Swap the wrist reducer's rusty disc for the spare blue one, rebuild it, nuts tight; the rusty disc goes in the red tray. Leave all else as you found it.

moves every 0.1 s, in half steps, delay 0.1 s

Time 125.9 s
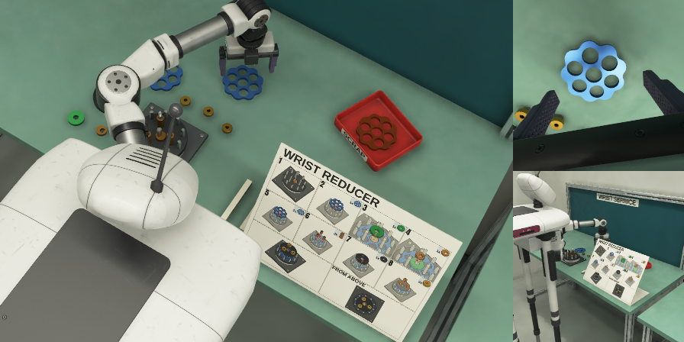C562 R525939552501600499600499508110e453882497

R500500500
hold
R500502500
R500514500502502501500
R499526498
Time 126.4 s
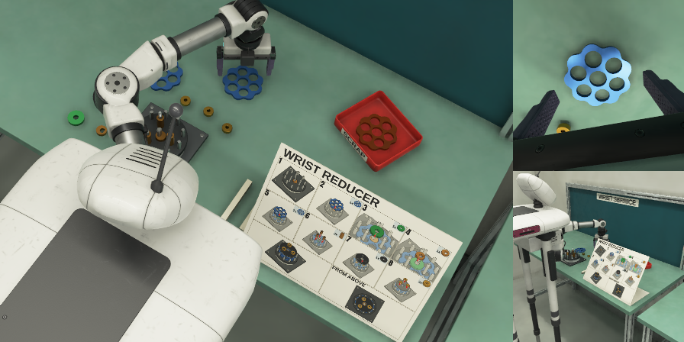C562 R525941553500600499600500504110e453882497

R499530498
R498528499
R500526500
R500522500
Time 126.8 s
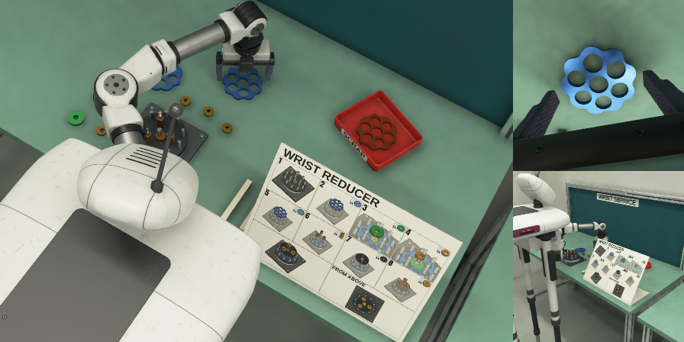C562 R524947552500600500600500503110e452885497

R500516500
R500512500
hold
hold
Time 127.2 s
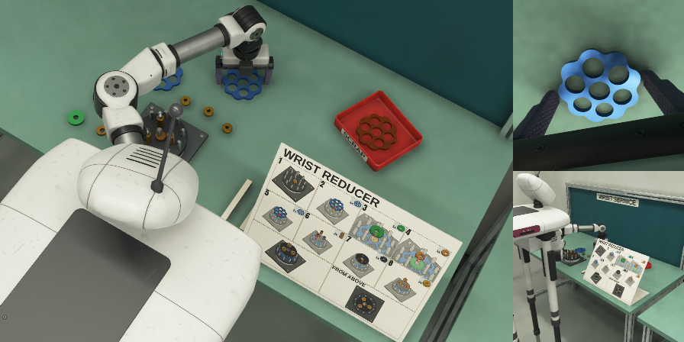C562 R524950552500600500600500503110e452887497

R500500500500500500460
R500500500500500500460
R500500500500500500460
hold
R500500500499500502460
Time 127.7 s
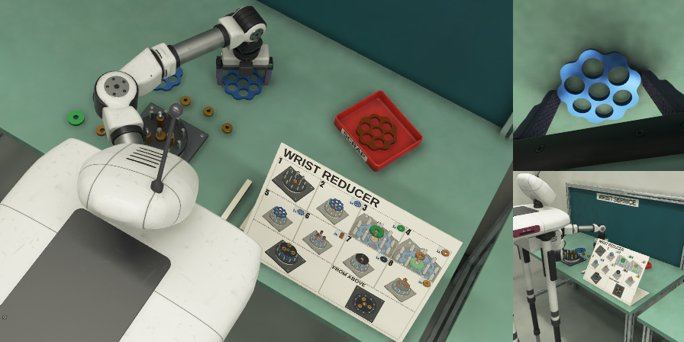C562 R524951552500600500600500503103e452887497

R500500500500500500490
R500500500500500500490
R500500500500500500490
hold
hold
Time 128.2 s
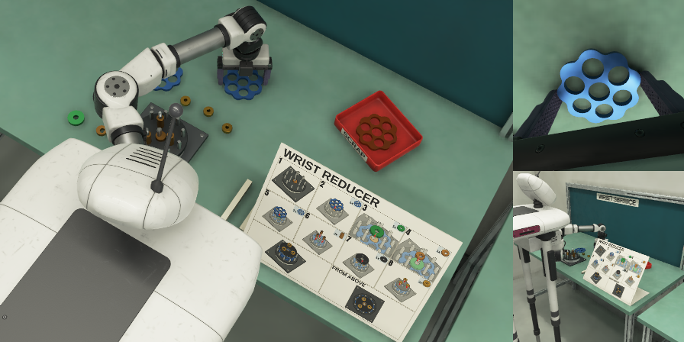C562 R524951552500600500600500503103e452887497

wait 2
R500472500500496500500
R499440498500490500500
R492410492500478500500
R480398482498466499500
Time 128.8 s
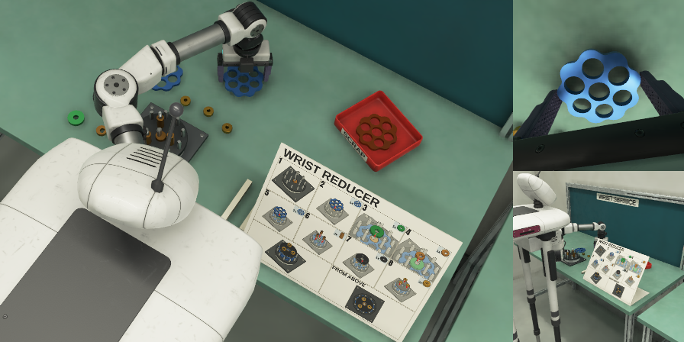C562 R524945552500600500600500507103e452884497

R462404465498458499500
R444424447500454500500
R431452433500456500500
R423476425498458499500
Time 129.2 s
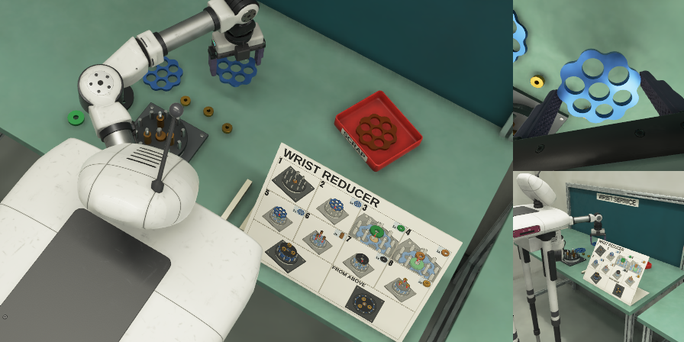C562 R516925545500600500593500536103e443873491

R418492421498462499500
R416500421498464501500
R416504421498466501500
R418504421498466499500
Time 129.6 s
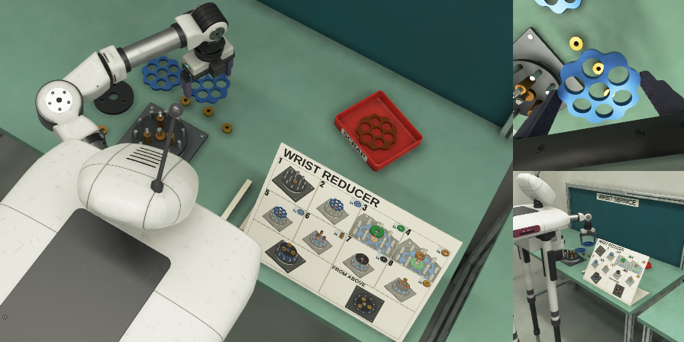C562 R499923529500600500579500561103e425869477

R418504421500466500500
R420504422500466500500
R431504433498472499500
R447502450498478499500
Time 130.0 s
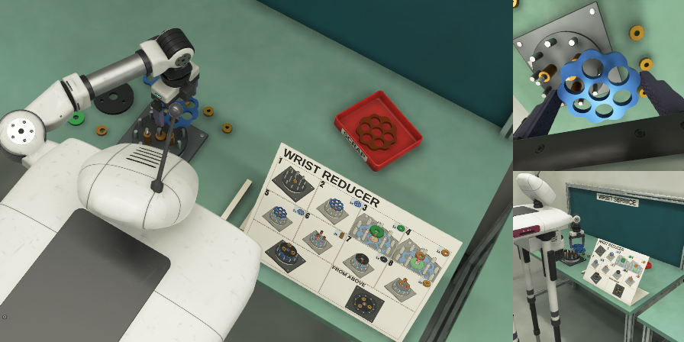C562 R481924512500600500561500579103e409868457

R470502473
hold
hold
R500498500500498500500
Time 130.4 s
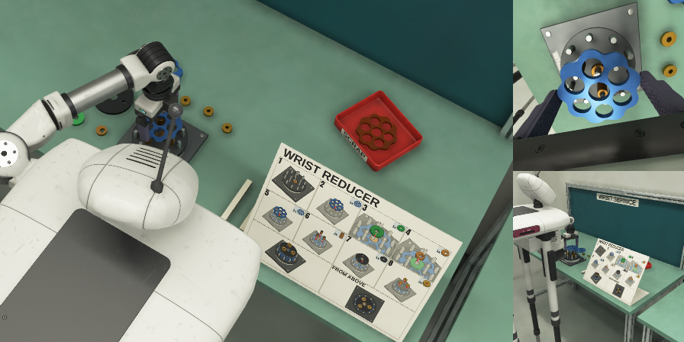C562 R474924505500600500553500585103e404868448

hold
R500498500500500500500
R500500500
R498510499
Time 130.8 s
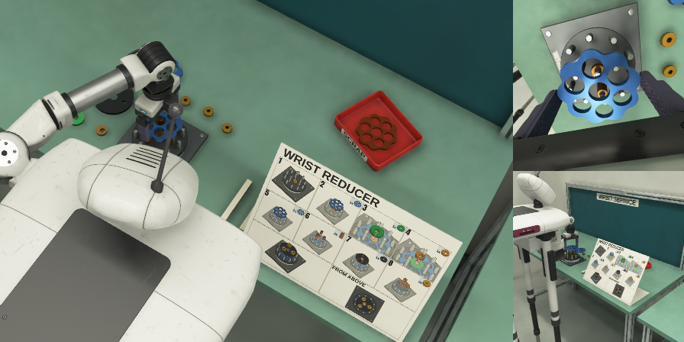C562 R474924505500600499552500585103e404868448

R498520499
R498524501
R500526500
R500524500
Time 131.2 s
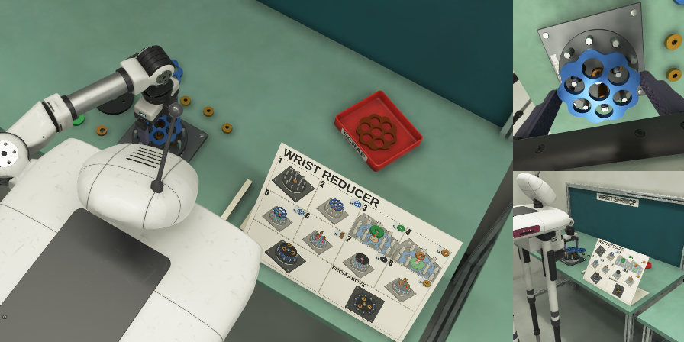C562 R474929505500600499552500585103e403870448

R500518500e500500500
R500514500
R502510499
R502510499
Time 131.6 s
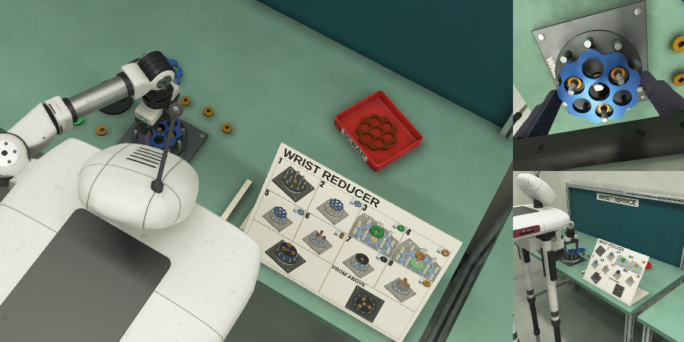C562 R474933505500600499552500585103e403871448

R500510500
R500506500
hold
hold
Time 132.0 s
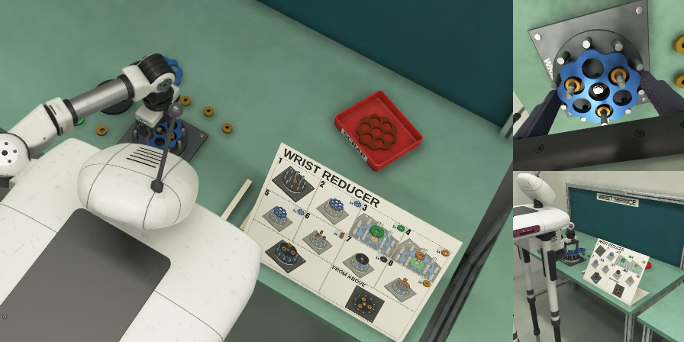C562 R474935505500600499552500585103e403872449

R500508500
R500518500
R500520500
R500514500
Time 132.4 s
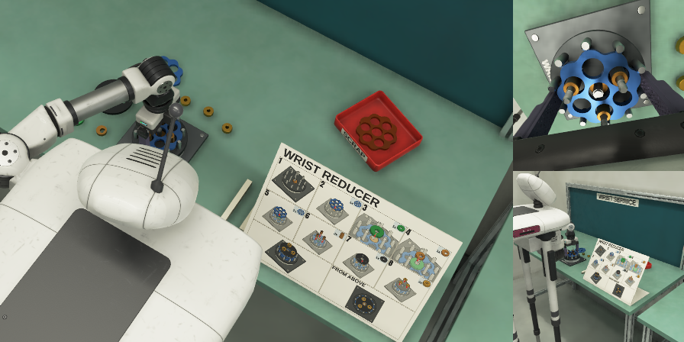C562 R474938505500600499552500585103e403873449

R500510500
R500508500
R500508500
R500506500
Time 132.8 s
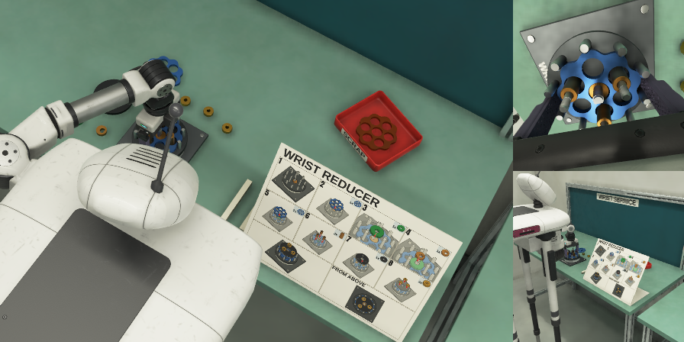C562 R474940505500600499552500585103e403874449

hold
hold
R500502500500500500510
R500500500
hold
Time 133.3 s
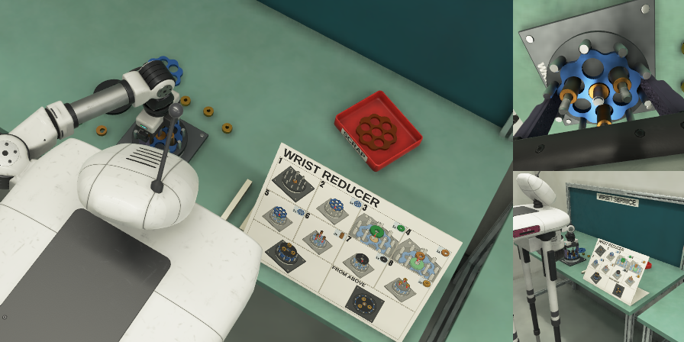C562 R474941505500600500552500585103e403874449

hold
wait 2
R500472500
R500444500
R500428500
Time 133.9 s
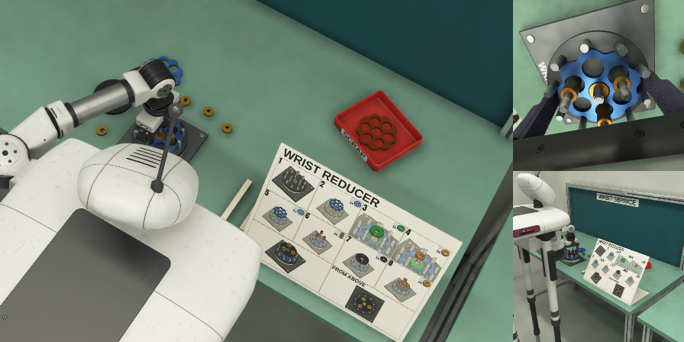C562 R474938505500600499552500585110e403873449

R494428500500494500460
R466438509500478500460
R435452519500462500460
R410474527500456500500
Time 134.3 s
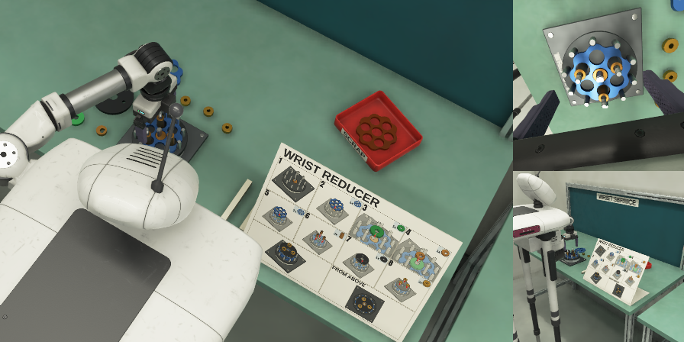C562 R471924506500600500546500589110e403867445

R394496531498456501460
R389504534499456502466
R387506533500456500500
R388516531500452500500
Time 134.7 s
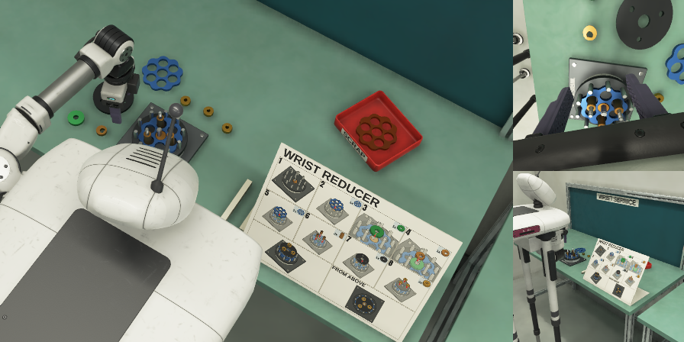C562 R450921513500600499514501599063e400866437

R394530531499448502500
R412556528501446502500
R430578522501446502500
R459582514500454500500
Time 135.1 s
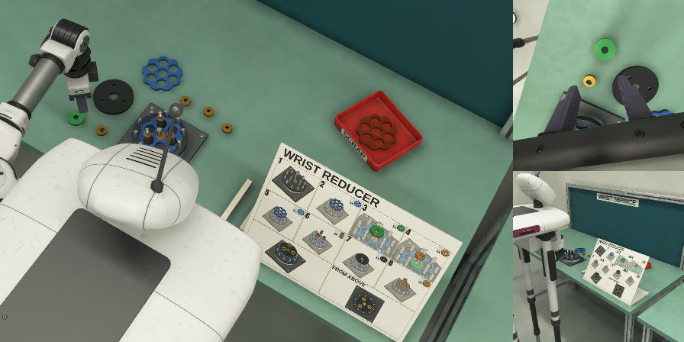C562 R427928520501600499476501597050e398870434

R484568506502468501500
R498540501501484502500
hold
R502502501500500500500
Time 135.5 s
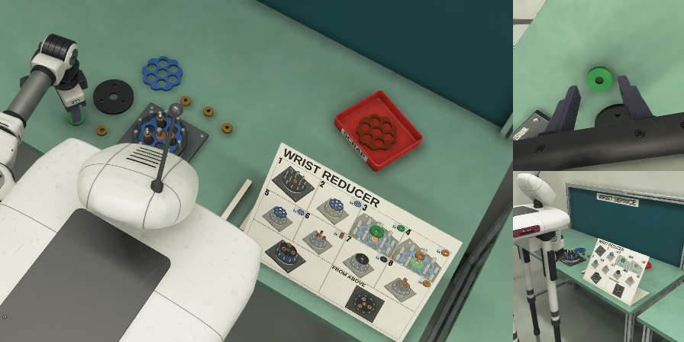C562 R421941521500600499453501588050e397875434

hold
R502504501
R502522501
R502538501
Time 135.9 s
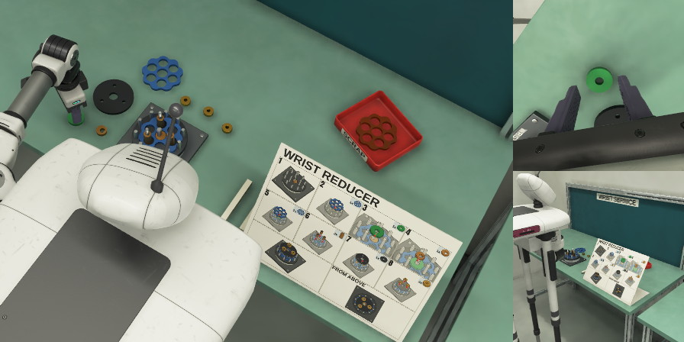C562 R422942521500600499452501588050e397875434

R499536502
R500526500
R500518500
R500512500
